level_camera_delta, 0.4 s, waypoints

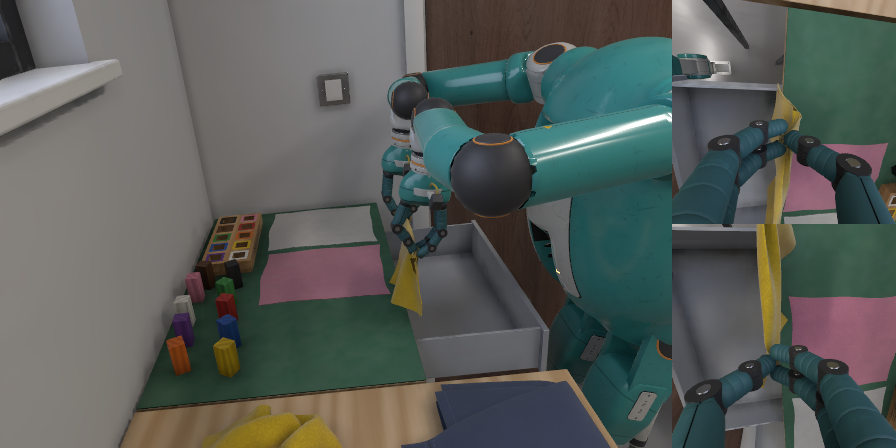R 89 456 1044, -14 99 -1, -99 -14 -4, 0, tips 0 -17 143, 12 -5 144, -12 -7 143. L 106 456 883, -15 99 -1, -99 -15 -5, 0, tips 0 9 143, 12 -5 146, -12 -5 144. Base. Camera 1415, -4 41 91, 100 10 0

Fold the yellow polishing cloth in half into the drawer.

R535508528501502498500t500510496i500493496m500494497 L536509529500501493500t500488495i500512494m500506497 B500500500
